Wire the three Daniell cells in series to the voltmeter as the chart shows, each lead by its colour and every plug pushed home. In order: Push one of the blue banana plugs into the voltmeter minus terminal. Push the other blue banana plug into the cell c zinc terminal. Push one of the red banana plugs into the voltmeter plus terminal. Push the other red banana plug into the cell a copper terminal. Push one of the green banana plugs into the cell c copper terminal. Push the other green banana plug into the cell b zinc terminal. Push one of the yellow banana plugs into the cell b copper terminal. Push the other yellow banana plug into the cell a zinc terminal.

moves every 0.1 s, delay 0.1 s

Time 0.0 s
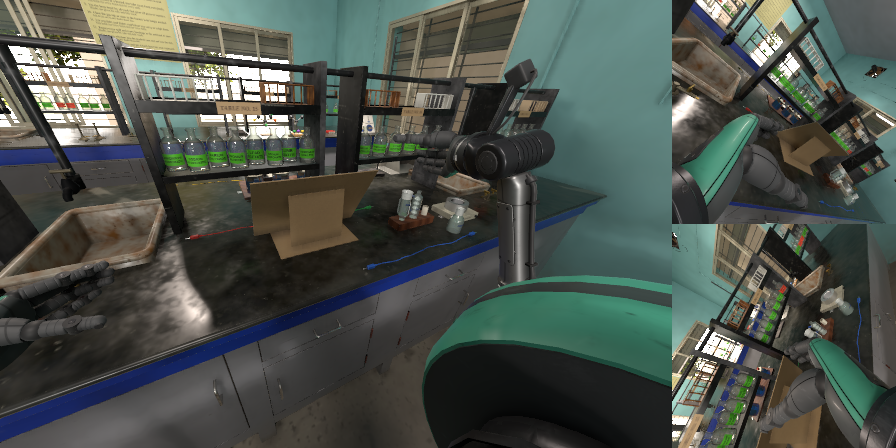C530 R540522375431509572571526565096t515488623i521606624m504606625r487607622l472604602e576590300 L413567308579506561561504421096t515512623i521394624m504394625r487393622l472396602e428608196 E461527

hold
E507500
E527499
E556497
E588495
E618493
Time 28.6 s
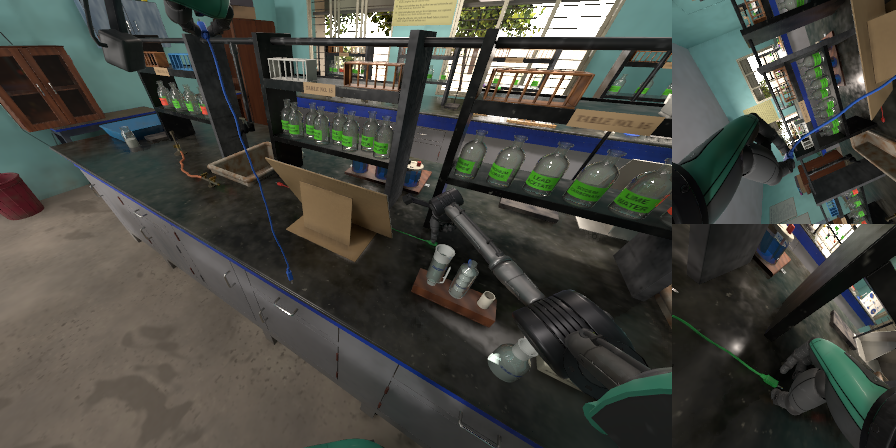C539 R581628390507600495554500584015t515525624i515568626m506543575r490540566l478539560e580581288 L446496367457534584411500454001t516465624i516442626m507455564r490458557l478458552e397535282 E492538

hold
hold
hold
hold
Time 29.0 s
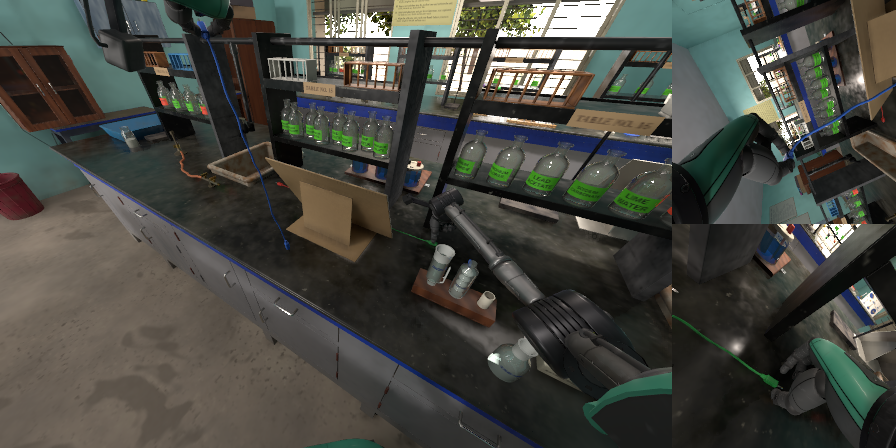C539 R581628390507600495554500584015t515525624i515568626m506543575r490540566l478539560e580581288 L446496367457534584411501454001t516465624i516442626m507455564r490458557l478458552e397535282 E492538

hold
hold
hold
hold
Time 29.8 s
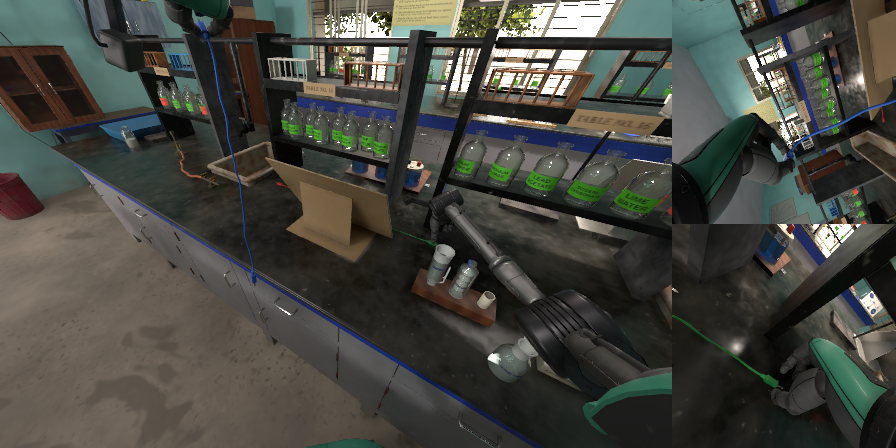C539 R581628390507600495554500584015t515525624i515568626m506543575r490540566l478539560e580581288 L446496367457534584411501454001t516465624i516442626m507455564r490458557l478458552e397535282 E492538

hold
hold
hold
hold
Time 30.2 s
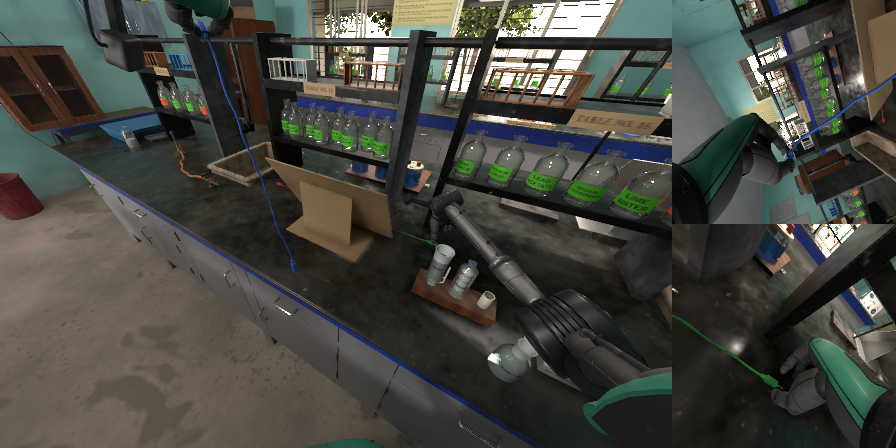C539 R581628390507600495554500584015t515525624i515568626m506543575r490540566l478539560e580581288 L446496367457534584411501454001t516465624i516442626m507455564r490458557l478458552e397535282 E492538

hold
hold
hold
hold
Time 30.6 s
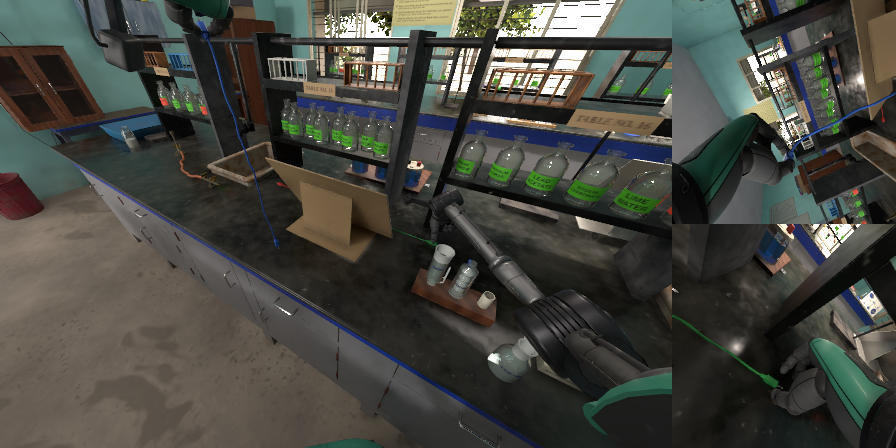C539 R581628390507600495554500584015t515525624i515568626m506543575r490540566l478539560e580581288 L446496367457534584411501454001t516465624i516442626m507455564r490458557l478458552e397535282 E492538

hold
hold
Lt500494498i501508497
hold
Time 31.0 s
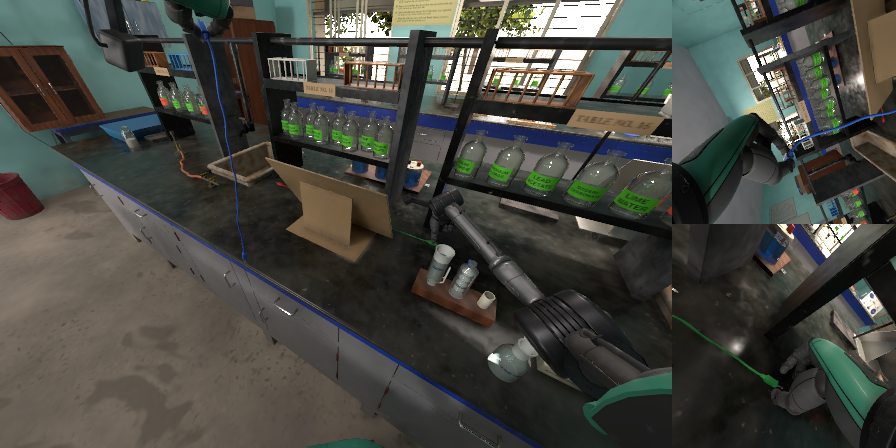C539 R581628390507600495554500584015t515525624i515568626m506543575r490540566l478539560e580581288 L446496367457534584411500454001t516465624i516442626m507455564r490458557l478458552e397535282 E492538

hold
hold
hold
hold
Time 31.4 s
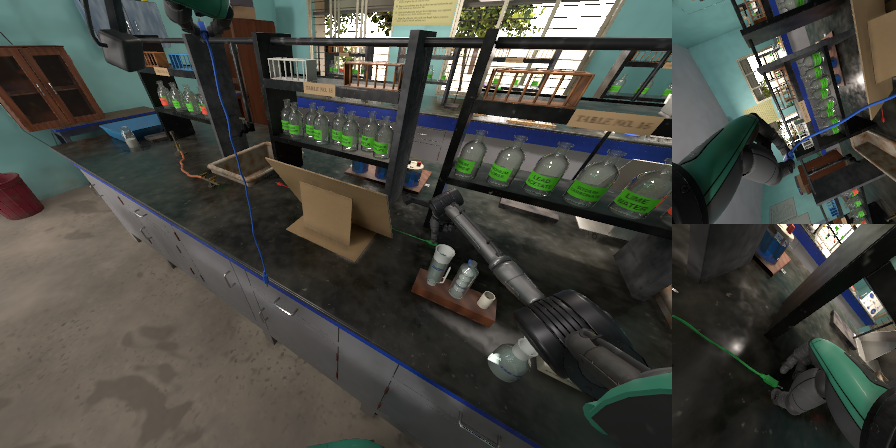C539 R581628390507600495554500584015t515525624i515568626m506543575r490540566l478539560e580581288 L446496367457534584411500454002t515466624i516443625m507455564r490458557l478458552e397535282 E492538

hold
hold
hold
hold
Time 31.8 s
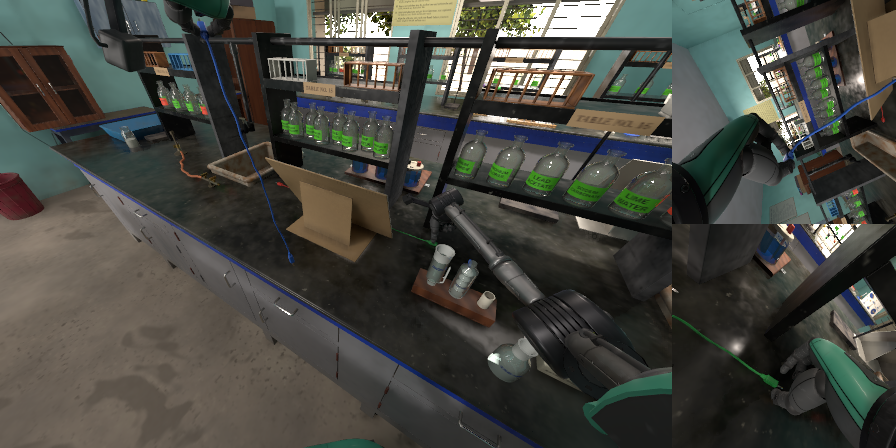C539 R581628390507600495554500584015t515525624i515568626m506543575r490540566l478539560e580581288 L446496367457534584411501454002t515466624i516443625m507455564r490458557l478458552e397535282 E492538

hold
hold
hold
hold
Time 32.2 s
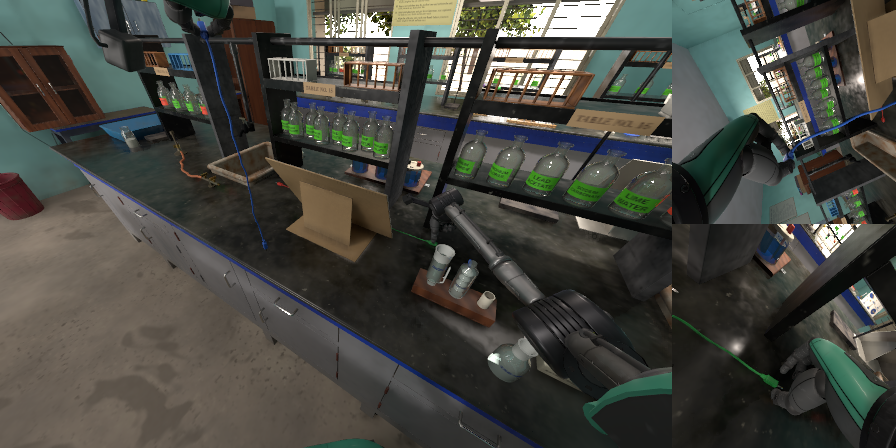C539 R581628390507600495554500584015t515525624i515568626m506543575r490540566l478539560e580581288 L446496367457534584411501454002t515466624i516443625m507455564r490458557l478458552e397535282 E492538

hold
hold
hold
hold
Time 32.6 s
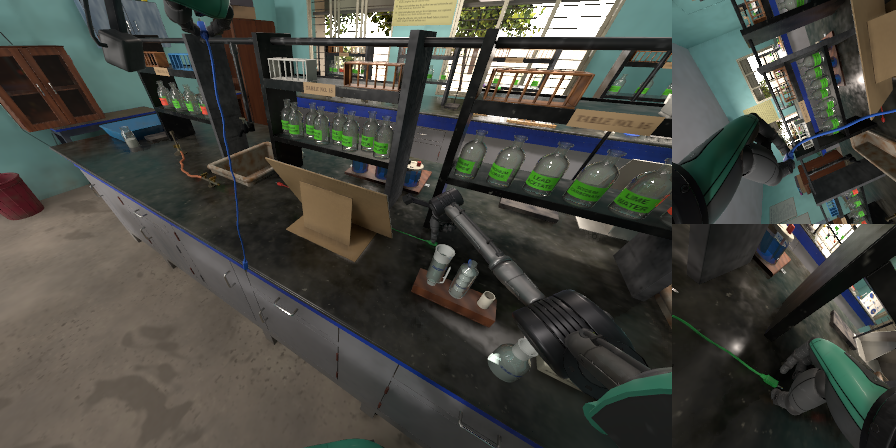C539 R581628390507600495554500584015t515525624i515568626m506543575r490540566l478539560e580581288 L446496367457534584411501454002t515466624i516443625m507455564r490458557l478458552e397535282 E492538

Lt501492498i501506498
hold
hold
hold
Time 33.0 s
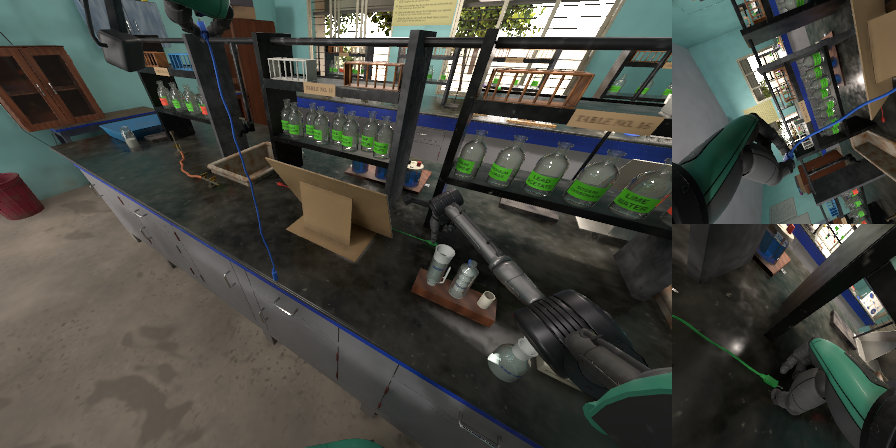C539 R581628390507600495554500584015t515525624i515568626m506543575r490540566l478539560e580581288 L446496367457534584411501454001t515465624i516443625m507455564r490458557l478458552e397535282 E492538

hold
hold
hold
hold
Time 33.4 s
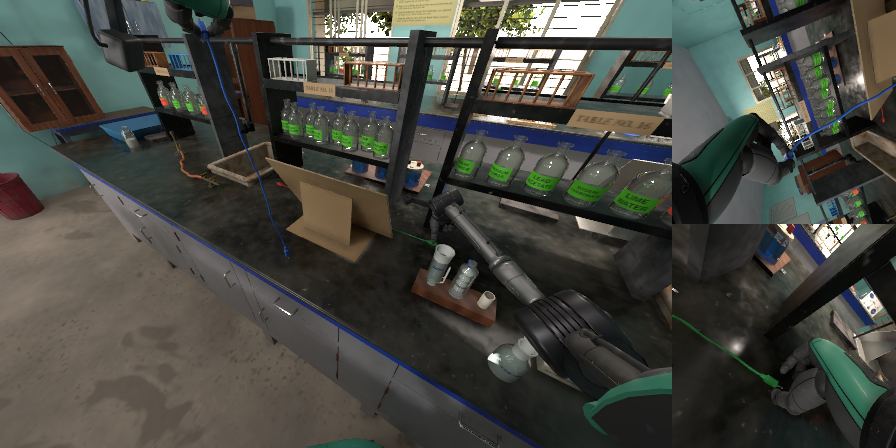C539 R581628390507600495554500584015t515525624i515568626m506543575r490540566l478539560e580581288 L446496367457534584411501454001t515465624i516442625m507455564r490458557l478458552e397535282 E492538

hold
hold
hold
hold
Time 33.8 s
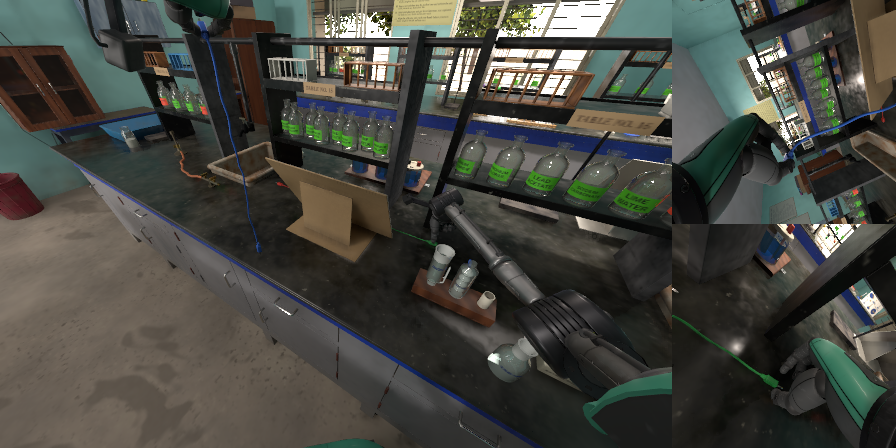C539 R581628390507600495554500584015t515525624i515568626m506543575r490540566l478539560e580581288 L446496367457534584411501454001t515465624i516442625m507455564r490458557l478458552e397535282 E492538

hold
hold
hold
hold
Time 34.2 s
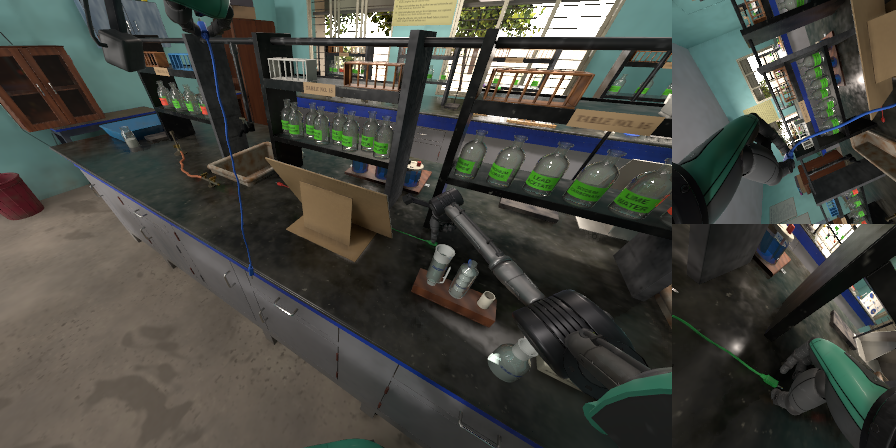C539 R581628390507600495554500584015t515525624i515568626m506543575r490540566l478539560e580581288 L446496367457534584411500454001t515465624i516442625m507455564r490458557l478458552e397535282 E492538

hold
hold
hold
hold
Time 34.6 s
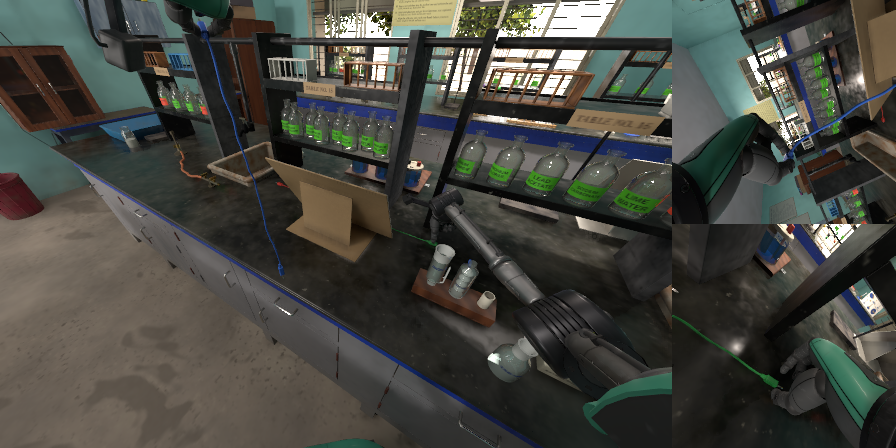C539 R581628390507600495554500584015t515525624i515568626m506543575r490540566l478539560e580581288 L446496367457534584411501454001t515465624i516442625m507455564r490458557l478458552e397535282 E492538

Rt500503500i500496500
R499501500t501504499i501495499m500500499
R498503501500499500500t501509498i501490497m500500498r500500498l500500498
R497504502t500501500i500498500m500501500r499500500l501500500
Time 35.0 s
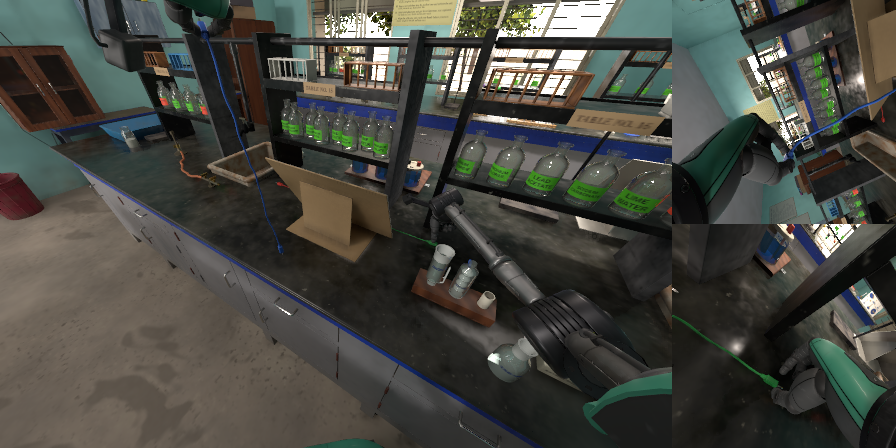C539 R581628390507600495554500584012t515528624i515565626m506543574r490540566l478539560e580581288 L446496367457534584411501454001t515465624i516442625m507455564r490458557l478458552e397535282 E492538

R497504502t500502500i500497500m500500499r500500499
R497504501t500505499i501495499m500500497r500500498l500500498
R497505501t500499500i500503500m500500501r500500501l500499500
R497505501i499505501l500500501
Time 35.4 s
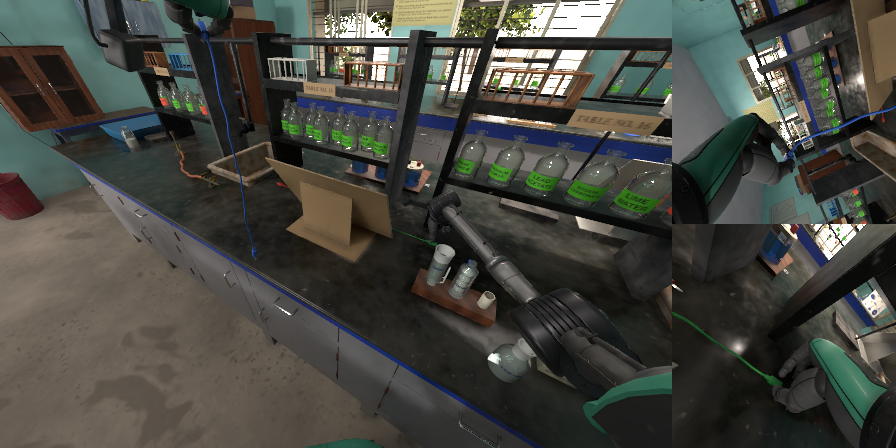C539 R580630391507600495554500584004t515532623i516559625m506544572r490540565l479539559e579581288 L446496367457534584411501454001t515465624i516442625m507455564r490458557l478458552e397535282 E492538

R497504501m500500502
R498504501t500498501
R499504500
R500504499
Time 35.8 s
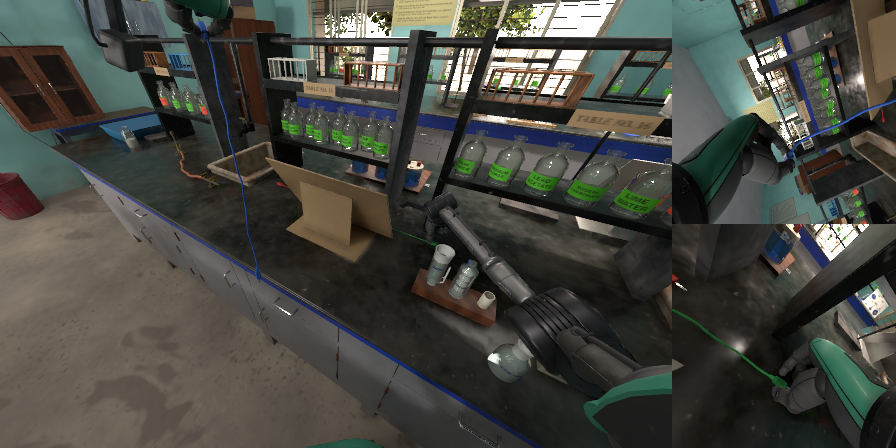C539 R579632392507600495554500584009t515530624i515563626m506544574r490540566l479539560e578581289 L446496367457534584411500454001t515465624i516442625m507455564r490458557l478458552e397535282 E492538

R501504499500499500500
R502504499
R503504499
R502504499
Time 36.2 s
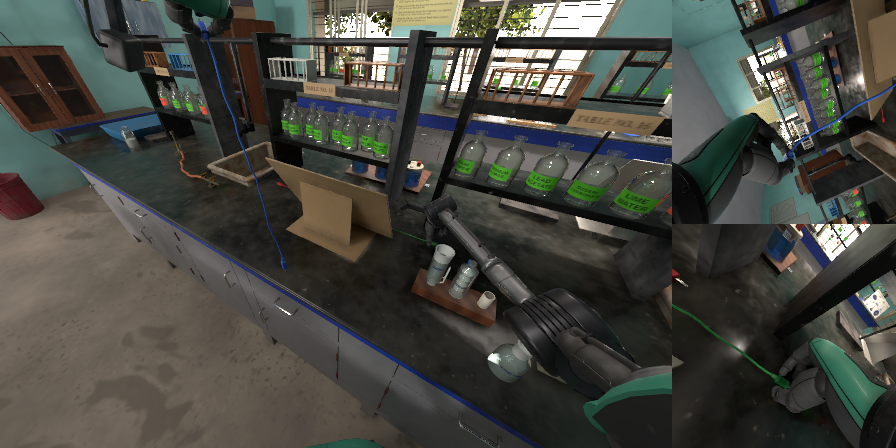C539 R579634392507600495553500585009t515529624i515563626m506544574r490540566l479539560e578581288 L446496367457534584411501454001t515465624i516442625m507455564r490458557l478458552e397535282 E492538

R502503499
R502503499
R503503499
hold
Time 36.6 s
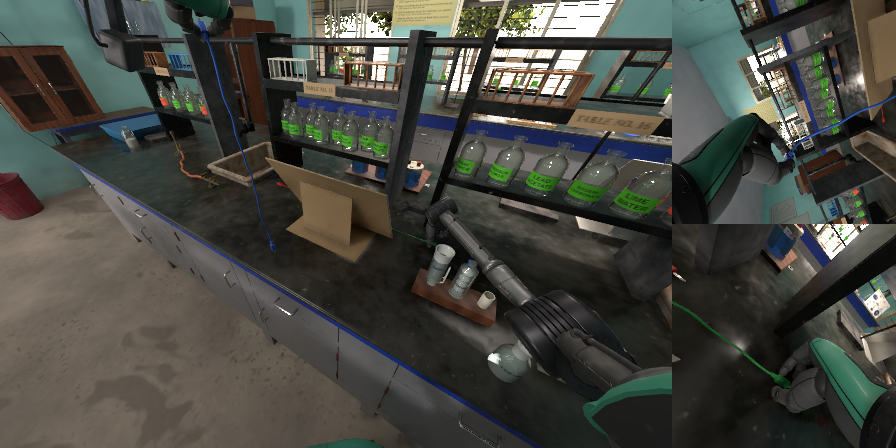C539 R580636391507600495553500585009t515529624i515563626m506544574r490540566l479539560e578582288 L446496367457534584411500454001t515465624i516442625m507455564r490458557l478458552e397535282 E492538

R500500500
hold
Rt499501500
hold
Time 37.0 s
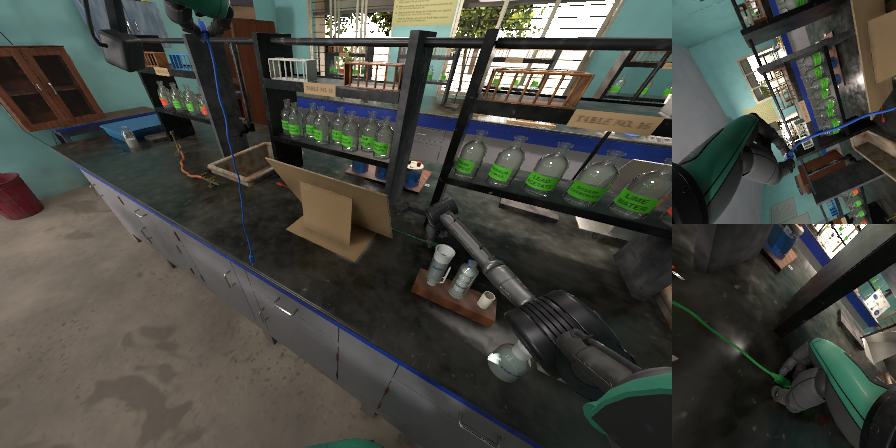C539 R580636391507600495553500585009t515529624i515563626m506544574r490540566l479539560e578582288 L446496367457534584411501454001t515465624i516442625m507455564r490458557l478458552e397535282 E492538

hold
hold
Rt499503500i500497500
Rt500506500i501495500
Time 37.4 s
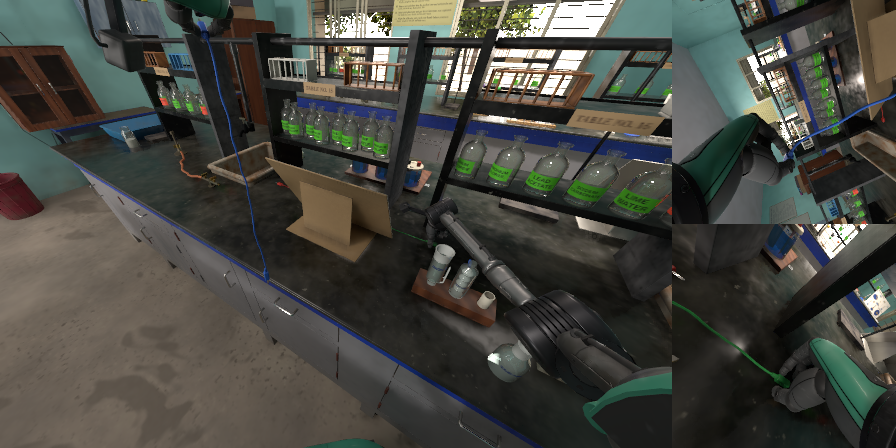C539 R580636391507600495553500585009t515530625i515563626m506544574r490540566l479539560e578582288 L446496367457534584411501454001t515465624i516442625m507455564r490458557l478458552e397535282 E492538

Ri501494500
Rt501506500i501494500
Rt500506500
Rt501505498i501495498r500500499
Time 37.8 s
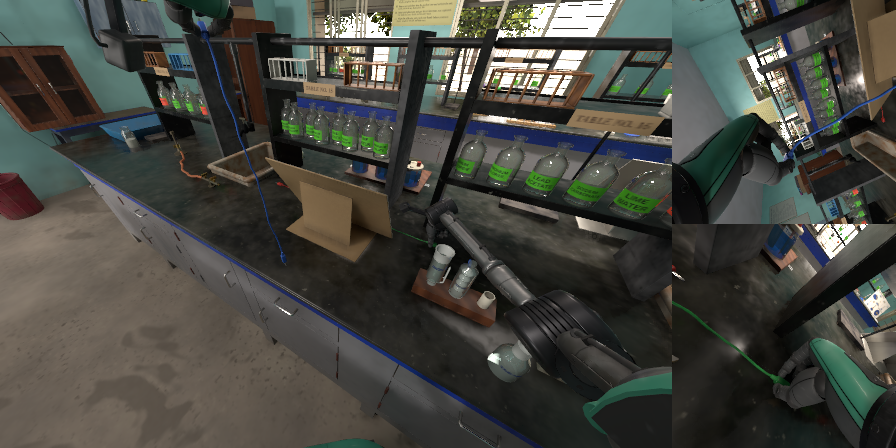C539 R580636391507600496553500585002t515534625i516559626m506544574r490540566l479539560e578582288 L446496367457534584411501454001t515465624i516442625m507455564r490458557l478458552e397535282 E492538

Rt501509496i501491496m500500498r500500497l500500498
Rt502512495i502488495m500500497
Rt501512496m500500497r500500497l501500497
Rm500500497r500500497
